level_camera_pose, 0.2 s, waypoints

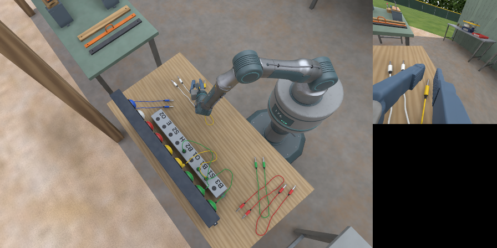R -40 1276 761, -9 41 91, 100 3 9, 23. Base. Camera 1382, -9 93 36, 100 9 0
R490819440491541591600503509023 B500500500

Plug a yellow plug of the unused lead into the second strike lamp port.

R490827443488536593599500513023
